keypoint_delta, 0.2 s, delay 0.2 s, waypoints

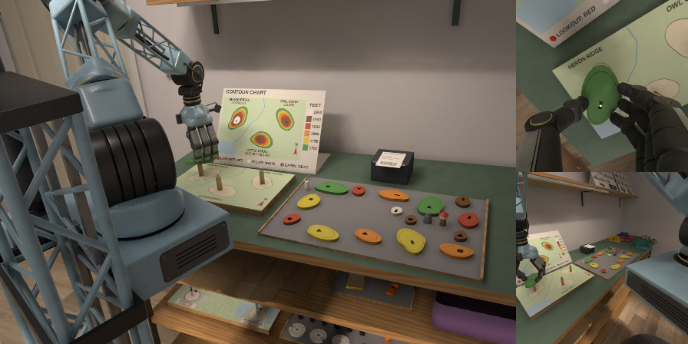R -251 546 1392, 1 100 0, 52 -1 -85, 50, tips 0 -35 176, 30 34 179, 0 38 178, -30 27 178. Base. Camera 661, -4 42 91, 100 9 0

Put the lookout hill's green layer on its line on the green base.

R501506500507501486490501511t500509498i500493498m500496499r500498499 B500500500
